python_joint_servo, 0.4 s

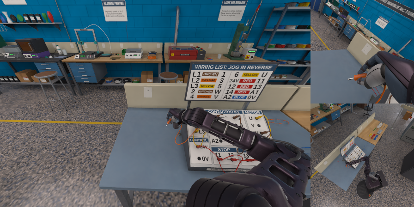R joints -50 62 49 127 42 -49 49, 393 -428 235, 34 2 -94, 88 -37 31, 0, tips 7 31 104, 15 48 105, 5 38 53, -9 36 47, -19 35 42. Torso joints 781. Base. Head -43 35. Camera 114 -64 669, 60 -56 -58, -69 -73 0
arm.servo_j([-0.881, 1.084, 0.863, 2.219, 0.731, -0.863, 0.857])
arm.gripper.move(0.000)
arm.move_thumb(0.007, 0.031, 0.104)
arm.move_index(0.015, 0.048, 0.105)
arm.move_middle(0.005, 0.038, 0.053)
arm.move_ring(-0.009, 0.036, 0.047)
arm.move_little(-0.019, 0.035, 0.042)
torso.move(0.781)
base.move(0.000, 0.000, 0.000)
head.move(-0.755, 0.612)

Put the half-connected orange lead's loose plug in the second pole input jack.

arm.servo_j([-0.840, 0.887, 1.161, 2.298, 0.964, -1.060, 0.256])
arm.move_thumb(0.015, 0.053, 0.095)
arm.move_index(0.017, 0.028, 0.096)
arm.move_little(-0.018, 0.035, 0.042)
torso.move(0.782)
head.move(-0.752, 0.613)
